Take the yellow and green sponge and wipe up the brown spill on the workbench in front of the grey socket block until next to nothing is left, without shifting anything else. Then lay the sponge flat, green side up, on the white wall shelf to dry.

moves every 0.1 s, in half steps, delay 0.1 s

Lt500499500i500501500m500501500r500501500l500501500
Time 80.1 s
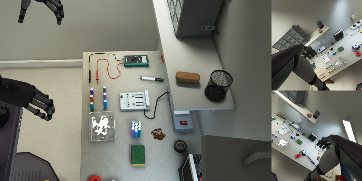C552 R432698384500600500600500508114t515476637i521609641m504609641r487610636l472611618e345702346 L427689475500600500400500491114t515524637i521391641m504391641r487390636l472389618e343700502

L508512496498500500500t500489502i500512500m500512500r500512500l501510503
L520530492496500498500t500488502l501511502
L538554486494502498500t500491501i500511500m500512500r500512500
R498498500 L552576479492502496500t500493500m500505500r500505500l500505500
R498498500 L564592473490502496500i500505500m500505500r500505500l500504500
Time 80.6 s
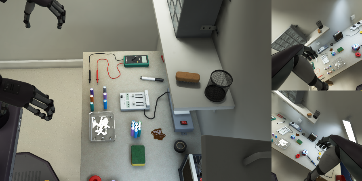C552 R432698384500600500600500508114t515476637i521609641m504609641r487610636l472611618e345702346 L432696473501600497400501492091t515511639i521405641m504405641r488405636l473401621e341701503

L572604471488502494500t500494501i500503500m500501500
L574608469488502494500t500488502i500506500m500504500
L576610469488502494500t500501500i500501500m500501500
L576610469488502494500t500504499
L576610469486502494500i500498500
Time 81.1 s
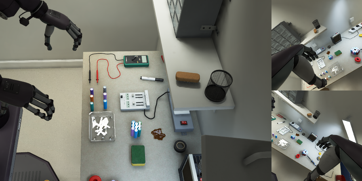C552 R432698384500600500600500508114t515476637i521609641m504609641r487610636l472611618e345702346 L448718466504599489400503494082t515506640i521409641m504408641r488407636l473404621e340701504

L576610467486502494500
L576612467486502494500
L576612467488502494500
L576612469488502494500
L578610469488502494500
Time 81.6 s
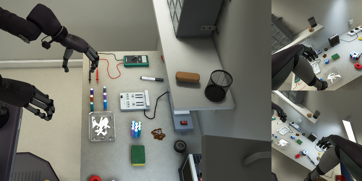C552 R432698384500600500600500508114t515476637i521609641m504609641r487610636l472611618e345702346 L463740459506598481400505495084t515508639i521408641m504408641r488407636l473404621e347700502

L578610467486502492500
L578610469486502492500
L576612467486502492500
L576612467488502494500
L576612467488502494500
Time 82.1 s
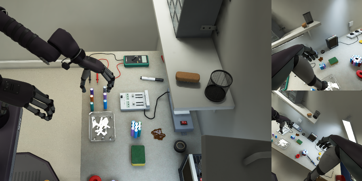C552 R432698384500600500600500508114t515476637i521609641m504609641r487610636l472611618e345702346 L480763452510595472400509496084t515508639i521408641m504408641r488407636l473404621e361700499

L576610467488502494500
L576610467486502494500
L576610469486502494500
L576612469486502494500
L576610467488502494500
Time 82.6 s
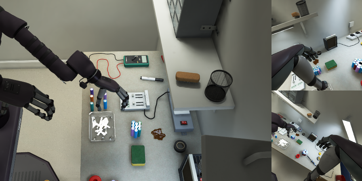C552 R432698384500600500600500508114t515476637i521609641m504609641r487610636l472611618e345702346 L496786445512592463401511496084t515508639i521408641m504408641r488407636l473404621e380704492

L576608467488502492500
L578606467488502492500
L580604469488502492500
L576602471488502492500
L572600473490500492500
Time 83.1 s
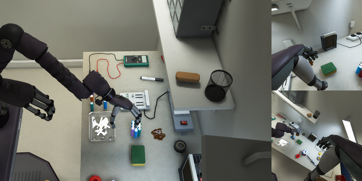C552 R432698384500600500600500508114t515476637i521609641m504609641r487610636l472611618e345702346 L511808438514588455401514497084t515508639i521408641m504408641r488407636l473404621e401713473

L560586475492500494500
L548570479494500496500
L532546486494500496500e542544471
Le522526480
hold
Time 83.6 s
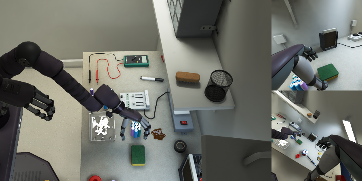C552 R432698384500600500600500508114t515476637i521609641m504609641r487610636l472611618e344702346 L521822434516585451401517496084t515508639i521408641m504408641r488407636l473404621e412724465

hold
hold
hold
hold
hold
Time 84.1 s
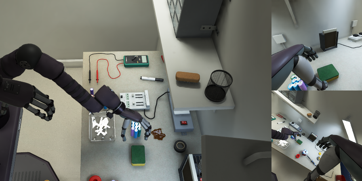C552 R432698384500600500600500508114t515476637i521609641m504609641r487610636l472611618e345702346 L521822434517585450402517496084t515508639i521408641m504408641r488407636l473404621e413725464

L498496502
hold
hold
hold
L506516486
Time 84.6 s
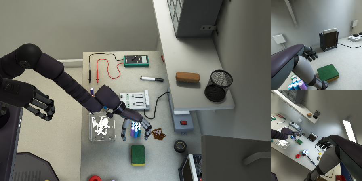C552 R432698384500600500600500508114t515476637i521609641m504609641r487610636l472611618e345702346 L521822434517585450402517496084t515508639i521408641m504408641r488407636l473404621e412725465

L514534470
L523556454
L527568446
L523576454
L514578466t500499500r500503500l500504500e531566446
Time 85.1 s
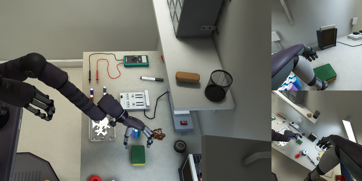C552 R432698384500600500600500508114t515476637i521609641m504609641r487610636l472611618e345702346 L526832426516585450402517496084t515508639i521408641m504408641r488407636l473404621e418734457

L506572480t500495501i500502500m500501500
L500562488t500497500i500503500m500503500
L500538494t500494501i500503500m500502500r500501500
L498520498t500500499m500502500
Lt500501500
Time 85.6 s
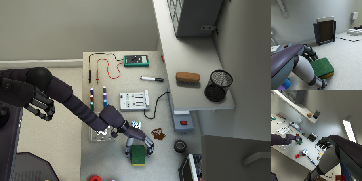C552 R432698384500600500600500508114t515476637i521609641m504609641r487610636l472611618e345702346 L527844423517585450402517496076t515502640i521411641m504410641r488410636l473408621e422742451

Lt500497500i500506500m500506500r500506500l500506500
Lt500489500i500512500m500512500r500512500l500512500
Li500512500m500512500r500512500l500512500
Lt499491500i500512500m500512500r500512500l500511500
Lt499492500i500505500m500505500r500505500l500505500
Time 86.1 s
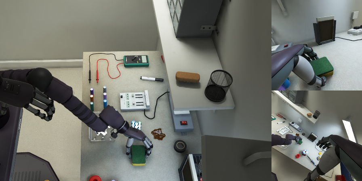C552 R432698384500600500600500508114t515476637i521609641m504609641r487610636l472611618e345702346 L527844423517585450402517496056t516495640i521424641m504424641r488424636l473422621e422743450

Li500506500m500505500r500505500l500504500
Lt500499499i500504499m500502499r500506500l500505500
Lt500493499i500508498m500505498r500508500l500506500
Lt500485499i500511498m500507499l500505500
Lt500484499m500506499
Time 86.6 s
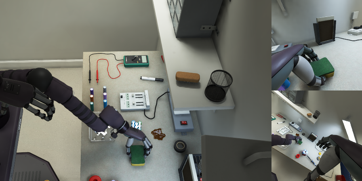C552 R432698384500600500600500508114t515476637i521609641m504609641r487610636l472611618e345702346 L527844423517585450402517496046t516491640i521431640m504429640r487432637l473430621e422743450

Lt500485498i499509498m500506499r500505499l500504500
Lt500487498i499509498m500506499r500506499l500505500
Lt499491499i500507499r500507499l500505500
Lt499494500m500504500r500506500l500505500
Lt499496500i500504500r500505500l500504500
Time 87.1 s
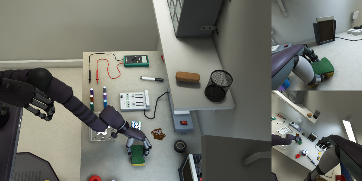C552 R432698384500600500600500508114t515476637i521609641m504609641r487610636l472611618e345702346 L527844423517585450402517496037t516487639i521436640m504435640r487437636l473436621e422743450

Lt499496500r501505500
Lt499496500i500503500l500503500
Lt499496500m500502500
L504490502r500503499
L512472502t499495499i500502499
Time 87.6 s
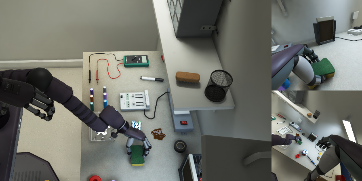C552 R432698384500600500600500508114t515476637i521609641m504609641r487610636l472611618e345702346 L527844423517585451402517496041t516492640i521435641m504435641r488439637l473438621e422743450

L534462508500498500500
L562462515500494500500
L588472527500490500500t499495500
L604484537500488500500
L599490559500488498500e543568567
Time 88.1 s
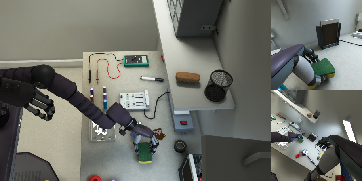C552 R432698384500600500600500508114t515476637i521609641m504609641r487610636l472611618e345702346 L540838426518585451402517492042t517492640i521435641m504435641r487440637l473439621e426747459

L579498583500486498500m500501500e537560572
L553504601500488498500e523542568
L525510604500488498500e513522558
L507512594e507510544
L499508576498494498500t498494499e500502532
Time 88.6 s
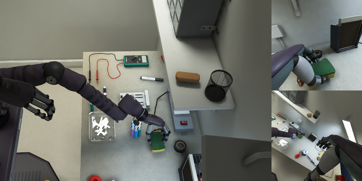C552 R432698384500600500600500508114t515476637i521609641m504609641r487610636l472611618e344702346 L551840444523585453403517485043t517493640i521435641m504435641r487440637l473439621e431754472

L497506554500496500500e500502522
L496504530
hold
hold
hold
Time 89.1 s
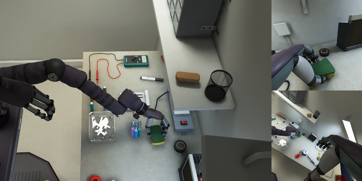C552 R432698384500600500600500508114t515476637i521609641m504609641r487610636l472611618e344702346 L551841451523585454403517483042t517492640i521435641m504435641r487440637l473439621e431755475

hold
L498512500
L498524500
L496530504
L496526510
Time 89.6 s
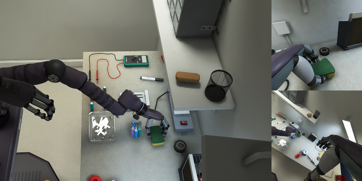C552 R432698384500600500600500508114t515476637i521609641m504609641r487610636l472611618e344702346 L551844451523585454403517483042t517492640i521435641m504435641r487440637l473439621e432757474

L496516520
L496512530
L497512544
L503512552
L521512548e509538552
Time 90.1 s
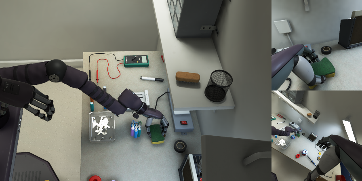C552 R432698384500600500600500508114t515476637i521609641m504609641r487610636l472611618e345702346 L552844456524585453403518483042t517491640i522434641m504435641r488441636l473439621e432758478

L544510539e513568548
L546510517e518574524
L534510494
L518510470
L509510454
